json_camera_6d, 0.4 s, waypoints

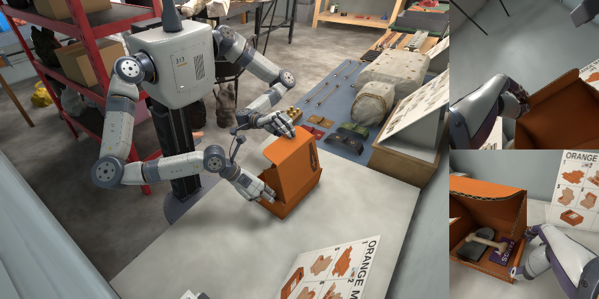R 128 142 880, 40 40 82, 69 46 -56, 73, tips 23 4 124, 25 91 125, 6 92 125, -10 41 65, -21 39 58. L 224 -46 873, 68 66 -32, -18 57 80, 1, tips 15 -38 125, 24 -54 126, 6 -54 126, -10 -40 66, -21 -39 60. Base. Camera 1555, -5 -76 -65
{"right": {"position": [0.128, 0.142, 0.880], "rotation": [0.602, -0.793, 0.095, 0.691, 0.457, -0.559], "gripper": 0.073, "thumb": [0.023, 0.004, 0.124], "index": [0.025, 0.091, 0.125], "middle": [0.006, 0.092, 0.125], "ring": [-0.010, 0.041, 0.065], "little": [-0.021, 0.039, 0.058]}, "left": {"position": [0.224, -0.046, 0.873], "rotation": [-0.713, 0.482, -0.509, -0.185, 0.571, 0.800], "gripper": 0.001, "thumb": [0.015, -0.038, 0.125], "index": [0.024, -0.054, 0.126], "middle": [0.006, -0.054, 0.126], "ring": [-0.010, -0.040, 0.066], "little": [-0.021, -0.039, 0.060]}, "base": [0.000, 0.000, 0.000]}

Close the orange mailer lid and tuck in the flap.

{"right": {"position": [0.129, 0.152, 0.890], "rotation": [0.613, -0.784, 0.094, 0.690, 0.474, -0.547], "gripper": 0.073, "thumb": [0.016, 0.003, 0.124], "index": [0.023, 0.092, 0.125], "middle": [0.006, 0.091, 0.125], "ring": [-0.010, 0.041, 0.065], "little": [-0.021, 0.039, 0.058]}, "left": {"position": [0.275, -0.001, 0.846], "rotation": [-0.713, 0.484, -0.507, -0.179, 0.573, 0.800], "gripper": 0.000, "thumb": [0.017, -0.056, 0.117], "index": [0.022, -0.044, 0.122], "middle": [0.006, -0.046, 0.121], "ring": [-0.010, -0.040, 0.063], "little": [-0.021, -0.039, 0.057]}, "base": [0.000, 0.000, 0.000]}
